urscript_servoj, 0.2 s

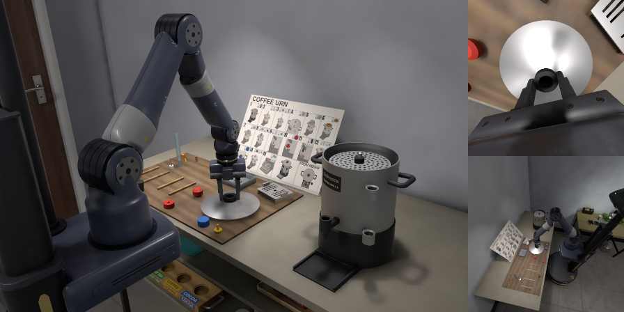R joints -9 50 97 1 32 -38, 473 64 830, 0 1 -100, 72 -70 0, 42. Torso joints 541. Base. Camera -342 -832 1460, 64 67 -38, 71 -70 -6
servoj([-0.1496, 0.8760, 1.6948, 0.0105, 0.5671, -0.6579])
rq_move(157)
set_torso([0.541])
set_base([0.000, 0.000, 0.0000])

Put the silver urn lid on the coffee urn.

servoj([-0.1506, 0.8381, 1.6969, 0.0097, 0.6035, -0.6567])
rq_move(180)
